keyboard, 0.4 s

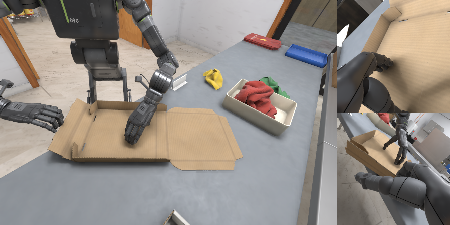R -380 483 380, 41 91 1, 91 -41 5, 31, tips 91 36 94, 23 80 105, 5 84 111, -13 78 106, -30 90 106. L -72 511 409, 0 100 -3, 62 3 78, 96, tips 15 9 122, 21 -106 124, 3 -106 125, -13 -107 122, -28 -103 103. Base. Camera 526, 7 69 72, 99 -11 0

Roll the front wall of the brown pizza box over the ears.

R> d16 r18 w1 j7 thumb -1 0 1 little -4 10 -3
